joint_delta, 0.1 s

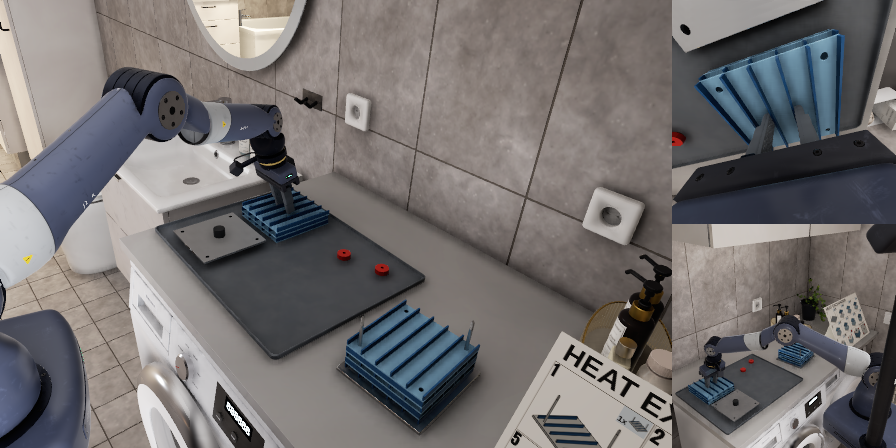R joints -38 76 30 -7 62 28, 641 414 48, 25 4 -97, -21 98 -1, 32. Torso joints 588. Base. Camera 239 -547 618, 42 75 -51, 88 -47 5

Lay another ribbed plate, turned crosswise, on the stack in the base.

R502485509501506497468 B500500500
